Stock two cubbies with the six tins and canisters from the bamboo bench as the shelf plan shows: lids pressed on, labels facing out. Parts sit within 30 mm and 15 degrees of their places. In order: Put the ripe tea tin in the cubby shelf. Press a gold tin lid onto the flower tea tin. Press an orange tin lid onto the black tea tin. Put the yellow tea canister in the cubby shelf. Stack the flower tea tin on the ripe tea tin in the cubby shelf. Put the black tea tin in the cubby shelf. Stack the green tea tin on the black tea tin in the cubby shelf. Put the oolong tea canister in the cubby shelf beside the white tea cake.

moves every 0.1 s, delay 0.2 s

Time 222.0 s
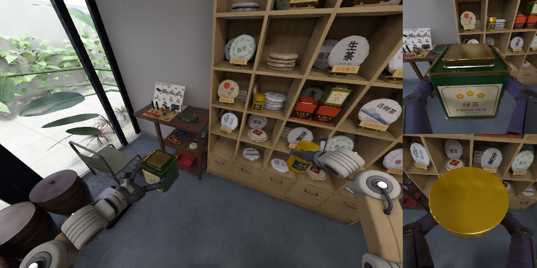C538 R619616360529564571593500463076t500451646i500544647e604605262 L458610334542526587590500457096t500557647i500444647e426617225 E500538

B549498498
B548498498
B546498498
B547498498
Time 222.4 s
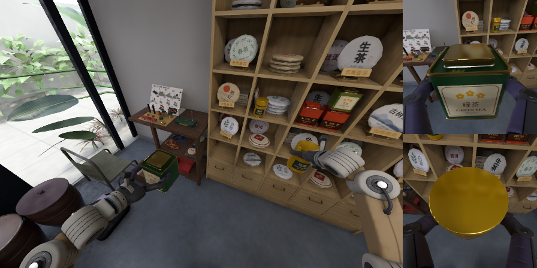C538 R619616359529564571593500463076t500451646i500544647e604605261 L458610334542526587590500457096t500557647i500444647e425617224 E500538

B544498498
B544498498
B542498498
B542498498
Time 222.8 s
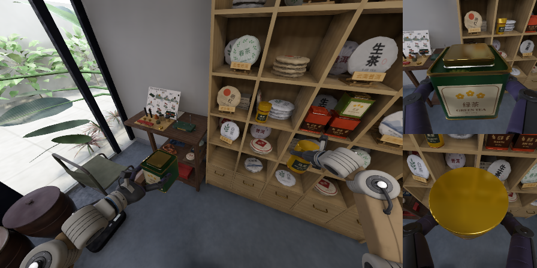C538 R619616359529564571593500463076t500451646i500544647e604605259 L458610334542526587590500457096t500557647i500444647e425617221 E500538

B540498498
B539498498
B538498498
B536499498
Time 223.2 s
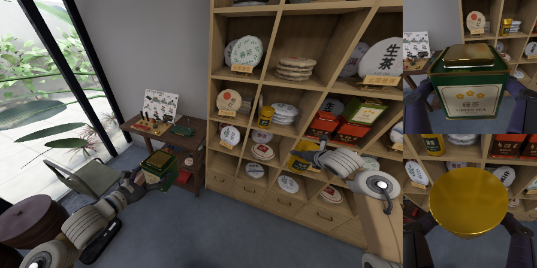C538 R619616359529564571593500463076t500451646i500544647e604605261 L458610334542526587590500457096t500557647i500444647e425617224 E500538

B534499498
B534498499
B532498499
B529499499
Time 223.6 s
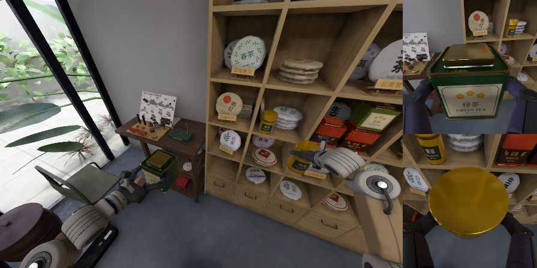C538 R619616359529564571593500463076t500451646i500544647e604606261 L458610334542526587590500457096t500557647i500444647e425617223 E500538

B527499499
B526499498
B525499498
B523499499
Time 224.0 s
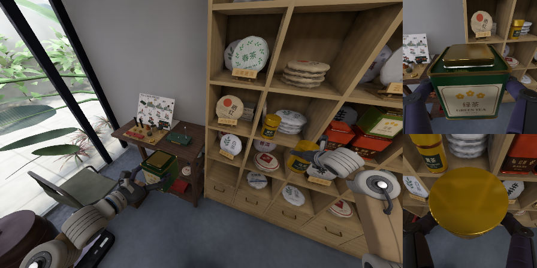C538 R619616359529564571593500463076t500451646i500544647e604606260 L458610334542526587590500457096t500557647i500444647e425617223 E500538

B520499500
B519499499
B517499499
B515499499
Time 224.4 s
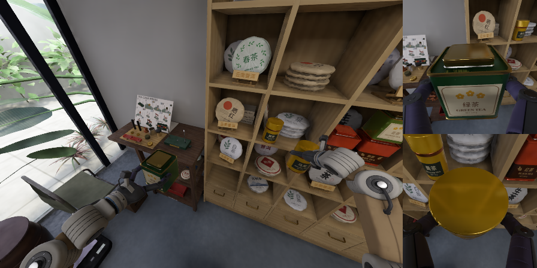C538 R619616359529564571593500463076t500451646i500544647e604606258 L458610334542526587590500457096t500557647i500444647e425617221 E500538

B512500500
B511500500
B509499499
B507499499
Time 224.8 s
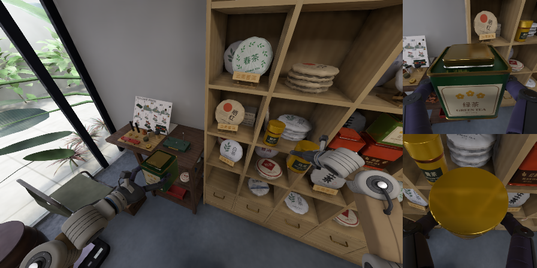C538 R619616359529564571593500463076t500451646i500544647e604606259 L458610334542526587590500457096t500557647i500444647e425617222 E500538

B504500500
B502500500
hold
hold
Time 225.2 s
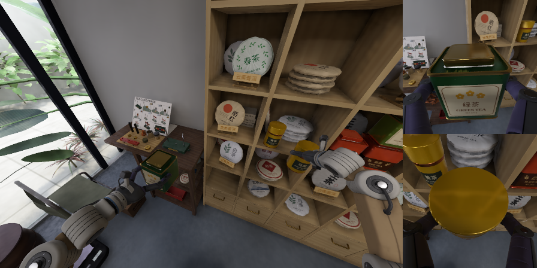C538 R619616359529564571593500463076t500451646i500544647e604606258 L458610334542526587590500457096t500557647i500444647e425617221 E500538

hold
hold
R499498502
R500498505
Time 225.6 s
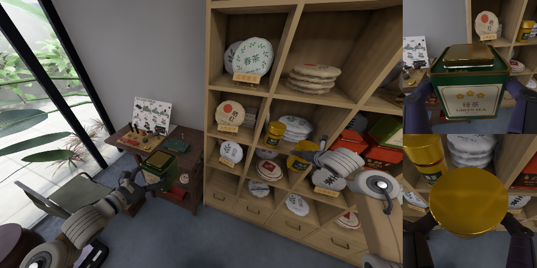C538 R619616360529564571593500463076t500451646i500544647e604605259 L458610334542526587590500457096t500557647i500444647e425617222 E500538

R500498508
R501497512501499500500
R503497515
R505498518
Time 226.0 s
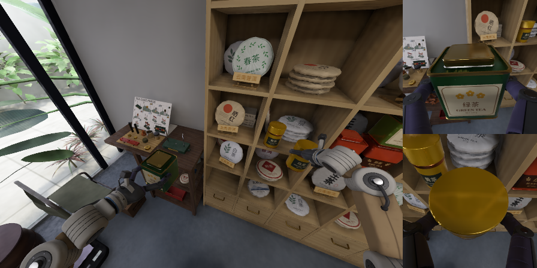C538 R619616364528564571593500463076t500451646i500544647e606603261 L458610334542526587590500457096t500557647i500444647e425617222 E500538

R506498520
R508497522
R510497525
R511497528
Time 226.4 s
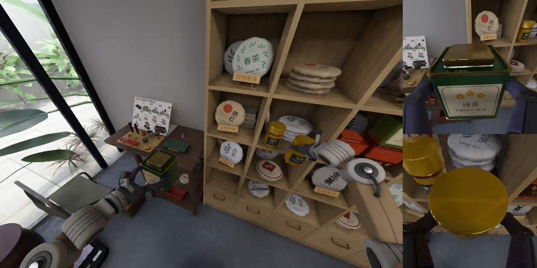C538 R622616373528564571593500464076t500451646i500544647e608598268 L458610334542526587590500457096t500557647i500444647e425617222 E500538

R511497529e502478526
R511497529e500477526
R510498527e497478525
R508498523
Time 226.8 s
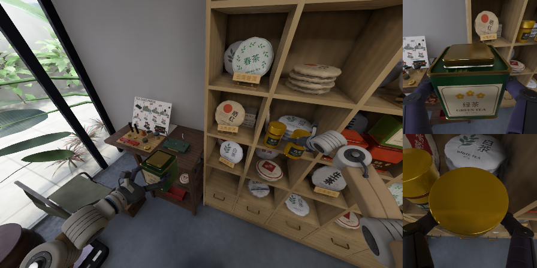C538 R628617386528564571593500463076t500451646i500544647e608590278 L458610334542526587590500457096t500557647i500444647e425617221 E500538

R506500517
R504502512
R502503506
R500503502
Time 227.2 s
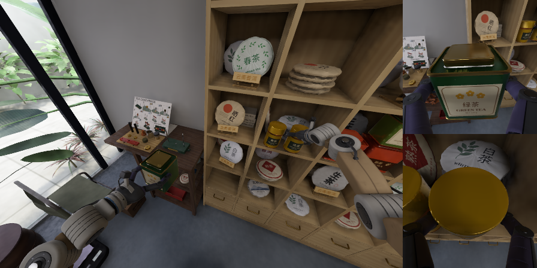C538 R631618395528564571593500463076t500451646i500544647e606583286 L458610334542526587590500457096t500557647i500444647e425617221 E500538

R498502500
R498500499
R498499498
R498499498t500524497i500466492
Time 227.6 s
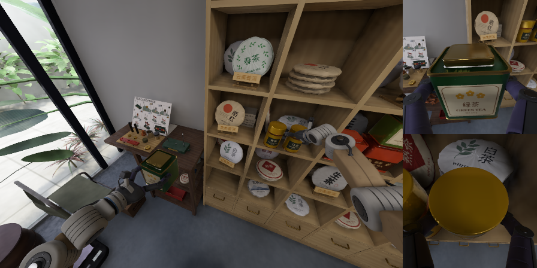C538 R632620396528564572593500464076t500451646i500544647e605582287 L458610333542526587590500457096t500557647i500444647e425617221 E500538

Rt500508500i500488499
Rt500499500i500501500
Rt500497500i500503500
Rt500495500i500504500
Rt500490500i500511500
Rt500493500i500511500
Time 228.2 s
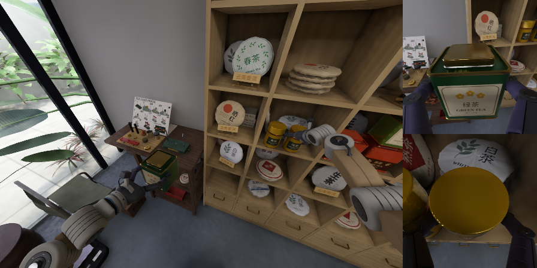C538 R632620396528564572593500464083t500448646i500547647e605582287 L458610334542526587590500457096t500557647i500444647e425617221 E500538

Rt500498500i500507500
hold
hold
hold
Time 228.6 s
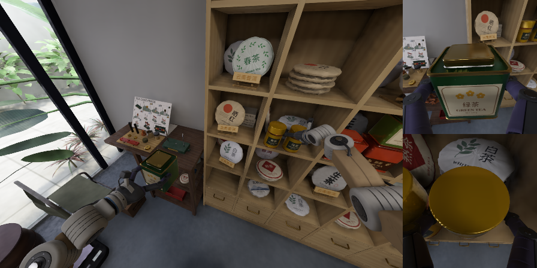C538 R631620396528564572593500464097t500443646i500556647e605582287 L458610334542526587590500457096t500557647i500444647e425617221 E500538

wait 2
R498498498
hold
R498498499
R498497499
hold
R498498498
R498498498
hold
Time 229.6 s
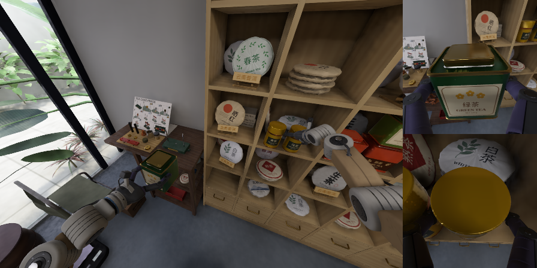C538 R631620397528564572593500464097t500443646i500556647e605582287 L458610334542526587590500457096t500557647i500444647e425617221 E500538

hold
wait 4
R498497495 L494494500501499500500
R497497493 L488489502501497500500
R495496490 L480483505501495499500
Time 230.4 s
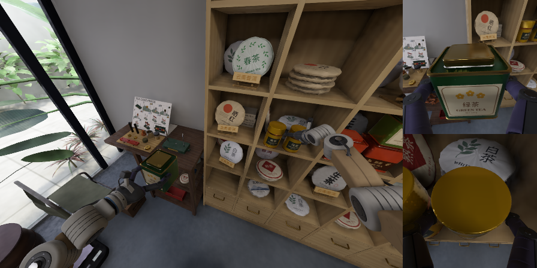C538 R631620396528564572593500464097t500443646i500556647e605582286 L456609334541526588591500458096t500557647i500444647e425617222 E500538

R494495487 L473477507502493499500
R491495480 L466471510503491500500
R488496474 L462467511503489500500
R484497468501499500500e506520474 L460464512503489499500
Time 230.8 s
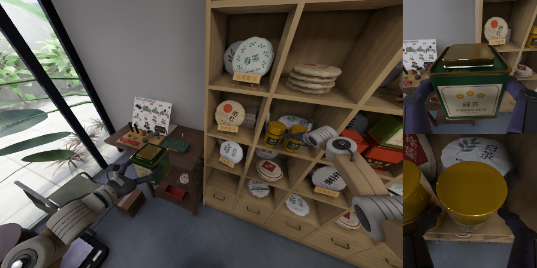C538 R628619389528564572593500464097t500443646i500556647e607588281 L444599338531523592595501468096t500557647i500444647e418616226 E500538

R478497464501497500500e505521470 L460465512503489499500
R470497463502494500500e500522469 L466470510503490499500
R464498464503491501500e497522468 L472475508502492500500
R459498467505488501500 L481482505502495500500
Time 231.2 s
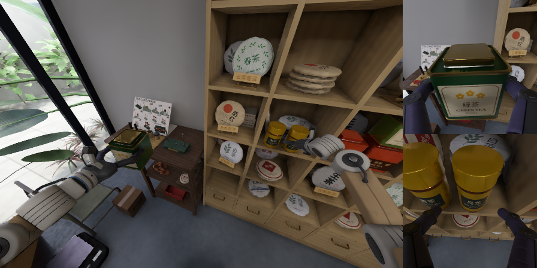C538 R619618376525562574595501468097t500443646i500556647e609598268 L429587343518520596598500482096t500557647i500444647e406613236 E500538

R454498470506486501500 L488489502501496500500
R453498471506485500500 L495494500
R453498472506485500500e499510472 L499496499
R452498473506485501500
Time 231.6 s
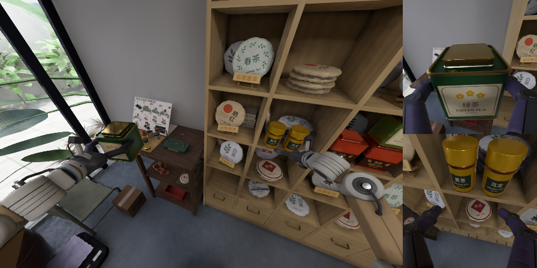C538 R598617362507555583599503489097t500443646i500556647e607606253 L424582345512519597599500488096t500557647i500444647e401611240 E500538

R451497472507484501500
R451497472507484501500
R453498472506485501500
R454498473506485501500
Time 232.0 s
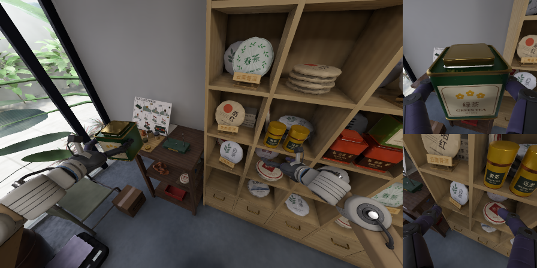C538 R577616350488547587599504512097t500443646i500556647e606609241 L424582345512519597599501488096t500557647i500444647e401610240 E500538

R453497473507484500500
R455497474507485500500
R458498475506487501500
R466498479505489501500
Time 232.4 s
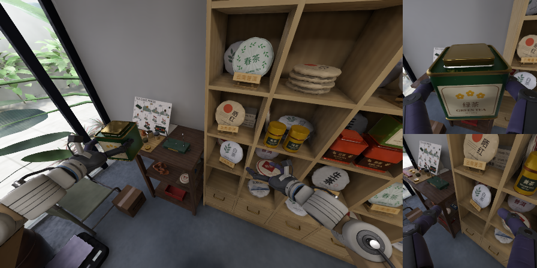C538 R556615339468539587594501534097t500443646i500556647e601612230 L424582346512519597599501488096t500557647i500444647e401610241 E500538

R475498484503491501500
R484499490502494500500
R493499495
hold
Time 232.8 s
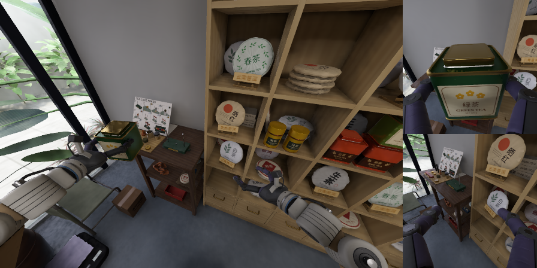C538 R547615333459535584590500543097t500443646i500556647e597613225 L424582346512519597599500488096t500557647i500444647e401610241 E500538

hold
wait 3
R502500499 L501498499
hold
hold
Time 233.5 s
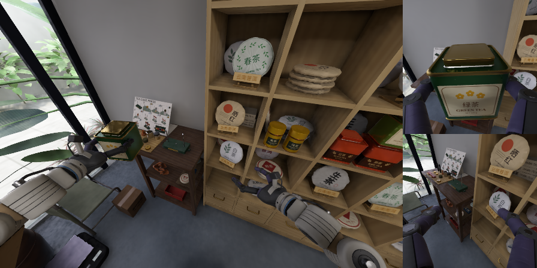C538 R546615333459535584590500544097t500443646i500556647e597613225 L424582346512519597599501488096t500557647i500444647e401610241 E500538

hold
B500498500
B500492499
B501485498
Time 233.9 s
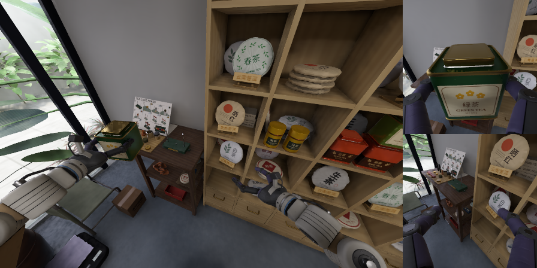C538 R547615333459535584590500544097t500443646i500556647e598613225 L424582346512519597599500488096t500557647i500444647e401611241 E500538

B501478498
B501470497
B501464496
B501457496
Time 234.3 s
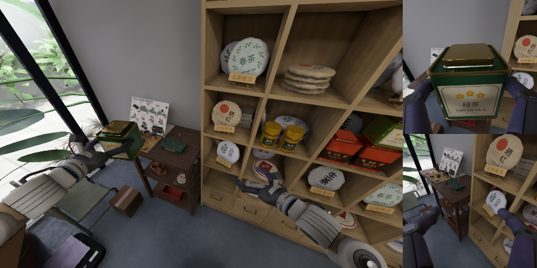C538 R547615333459535584590500544097t500443646i500556647e597613225 L425582346512519597599500488096t500557647i500444647e400611241 E500538

B501451496
B501446495
B501443494
B502438494
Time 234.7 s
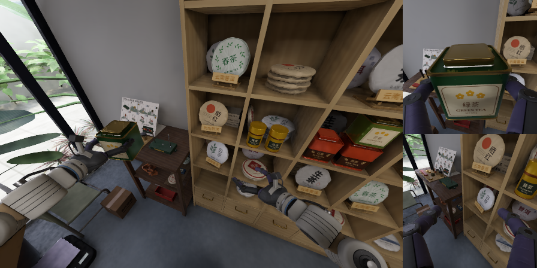C538 R547615333459535584590500544097t500443646i500556647e595613225 L424582346512519597599500488096t500557647i500444647e399611241 E500538

R502499499 B502435494
B501433493
B501431493
B502431493
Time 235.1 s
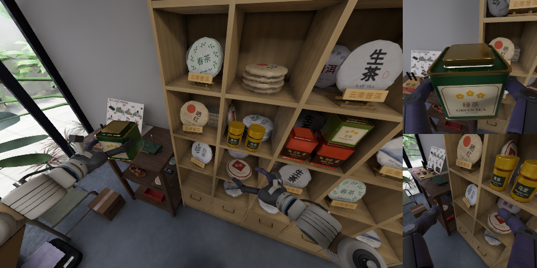C538 R547615333459535584590500544097t500443646i500556647e594613225 L424582346512519597599501488096t500557647i500444647e398611240 E500538

B502430493
B501432493
B501433493
B502437494
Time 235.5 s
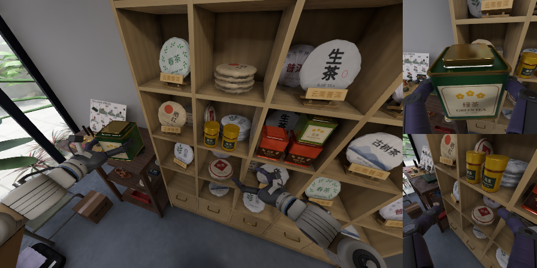C538 R546615333459535584590500544097t500443646i500556647e593613225 L424582346512519597599501488096t500557647i500444647e397610240 E500538

B502439494
B501442494
B501447495
B501453496
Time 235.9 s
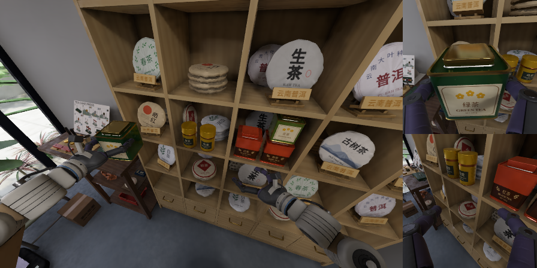C538 R546615333459535584590500544097t500443646i500556647e594613225 L424582346512519597599501488096t500557647i500444647e398611240 E500538

B501459496
B501465496
B501471497
B500478498
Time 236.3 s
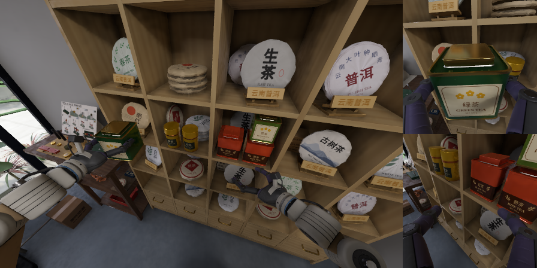C538 R546615333459535584590500544097t500443646i500556647e596613225 L423582346512519597599501488096t500557647i500444647e400611241 E500538

B500486499
B500493499
hold
hold
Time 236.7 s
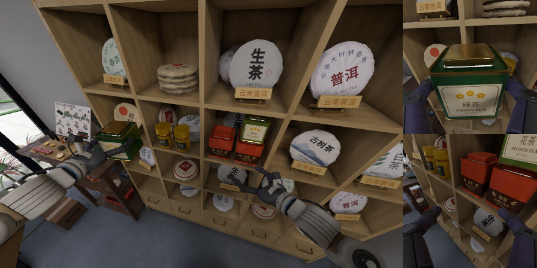C538 R546615333459535584590500544097t500443646i500556647e596613225 L423582346512519597599501488096t500557647i500444647e400610241 E500538

hold
hold
hold
B500499500
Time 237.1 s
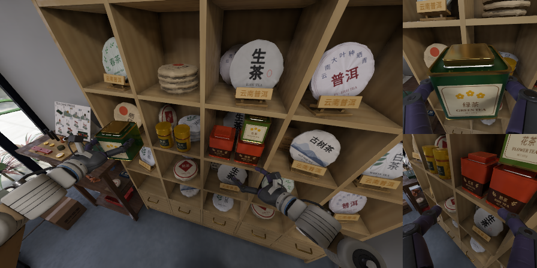C538 R547615333459535584590500544097t500443646i500556647e597613225 L424582346512519597599500488096t500557647i500444647e401611241 E500538

B499493498
B498484495
B497474492
B496465490
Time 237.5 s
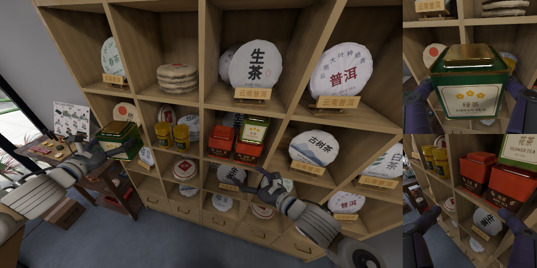C538 R547615333459535584590500544097t500443646i500556647e598613225 L425582346512519597599500488096t500557647i500444647e402610241 E500538

B495457488
B494450485
B493446484
B493442483
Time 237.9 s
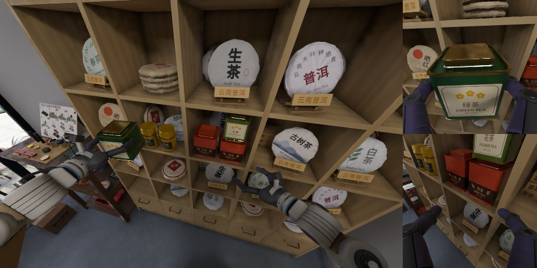C538 R547615333459535584590500544097t500443646i500556647e598612225 L425582346512519597599501488096t500557647i500444647e402611241 E500538

B492440483
B492441483
B493443483
B493446484
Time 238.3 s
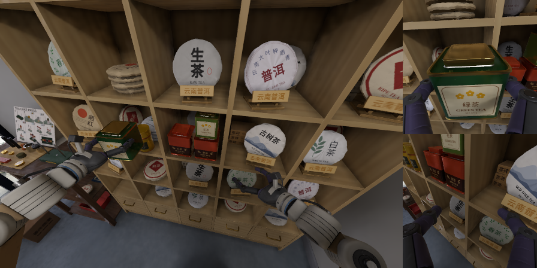C538 R546615333459535584590500544097t500443646i500556647e594613226 L424582346512519597599501488096t500557647i500444647e398611240 E500538

B494453486
B495461489
B496468491
B498478494
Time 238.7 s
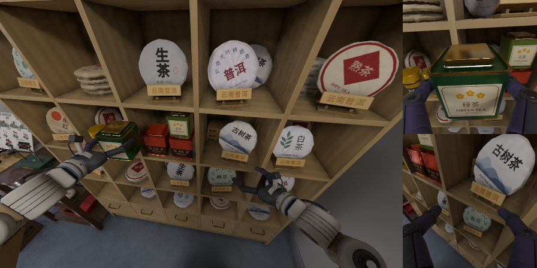C538 R546615333459535584590500544097t500443646i500556647e596613225 L423582346512519597599501488096t500557647i500444647e400611241 E500538

B499488497
hold
hold
hold
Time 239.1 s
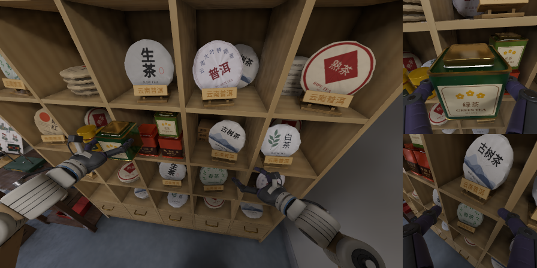C538 R546615333459535584590500544097t500443646i500556647e596613225 L423582346512519597599501488096t500557647i500444647e400610241 E500538

hold
hold
L502498502
L502498506
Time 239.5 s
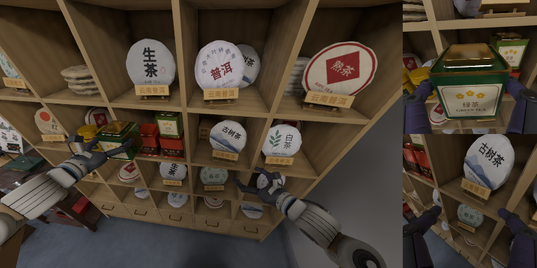C538 R547615333459535584590500544097t500443646i500556647e597613225 L424582346512519597599500488096t500557647i500444647e401611241 E500538

L502498511
L503498517501500500500
L504498523
L505497527
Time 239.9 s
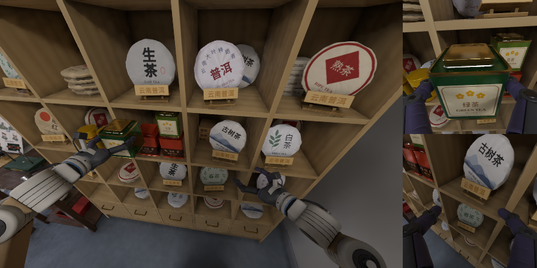C538 R547615333459535584590500544097t500443646i500556647e597613225 L425582351512519598599500488096t500557647i500444647e405611246 E500538

L506497530
L506498531
L505498533
L505497533501500500500
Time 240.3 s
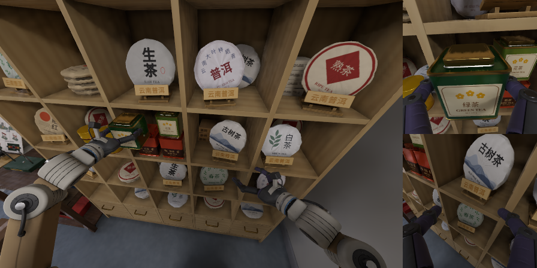C538 R546615333459535584590500544097t500443646i500556647e597613225 L427582367512519598599501488096t500557647i500444647e412611256 E500538

L505498532
L505498531
L504499528
L503499523
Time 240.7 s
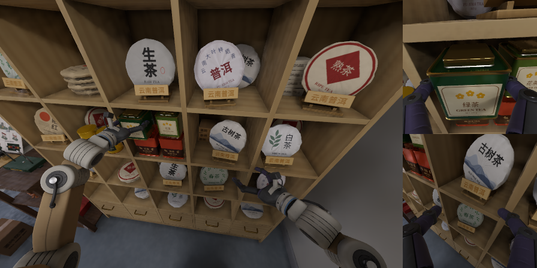C538 R546615333459535584590500544097t500443646i500556647e597613224 L429582381512518598599501487096t500557647i500444647e417608267 E500538

L502501517
L502503511
L501503506
L500502501
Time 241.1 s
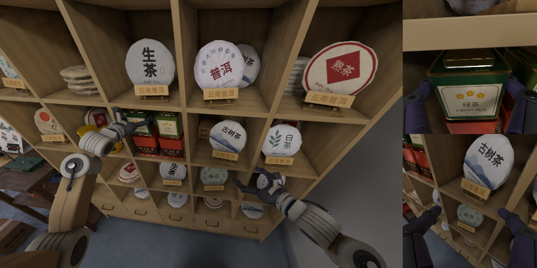C538 R546615333459535584590500544097t500443646i500556647e597613224 L430583388512518598599501487096t500557647i500444647e418605272 E500538

L500502499
hold
hold
L501499499t500475500i500533497
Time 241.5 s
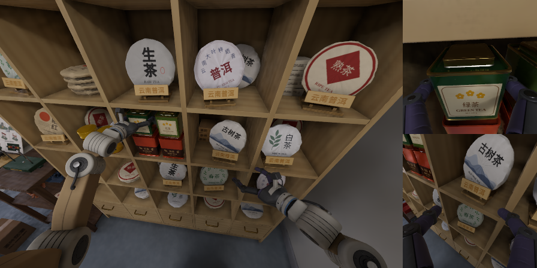C538 R546615333459535584590500544097t500443646i500556647e597613224 L430585389512518598599500488096t500557647i500444646e419605272 E500538

Lt500492501i500512501
Lt500501500i500499500
Lt500504500i500497501
Lt500505500i500496501
Lt500510499i500492500
Lt500507500i500494500
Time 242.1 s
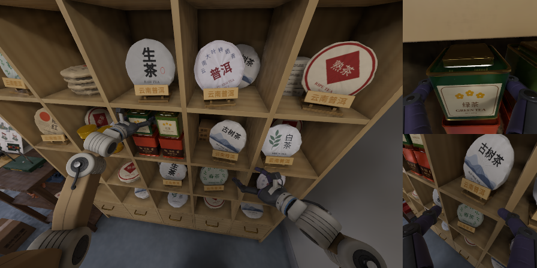C538 R546615333459535584590500544097t500443646i500556647e597613225 L430585389512518598599501488104t500560647i500440647e419605272 E500538

Lt500504500i500496500
Li500499500
Lt500499500
Li500501500
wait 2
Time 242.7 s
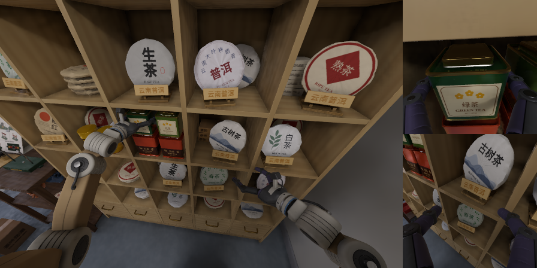C538 R546615333459535584590500544097t500443646i500556647e597613225 L430585389512518598599501488115t500566646i500435647e419605272 E500538

L499498496
L499498494
L498498490
L497497486
L496496479
L495496472e491507483
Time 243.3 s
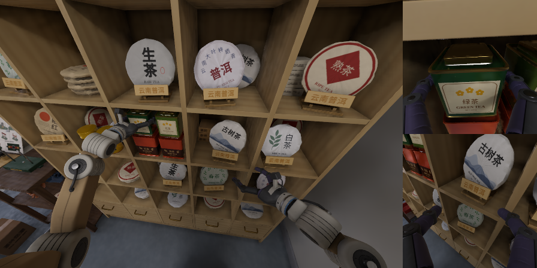C538 R546615333459535584590500544097t500443646i500556647e597613224 L429584386512518598599501488115t500566646i500435647e418607269 E500538

L494498463
L494498455
L493498450
L493498448
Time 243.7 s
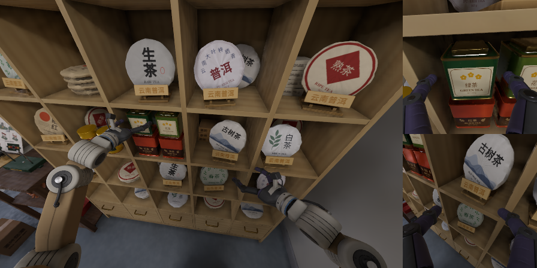C538 R546615333459535584590500544097t500443646i500556647e597613225 L427584371512518598599501488115t500566646i500435647e414611259 E500538

L494499454
L495499462
L497499475
L498499485
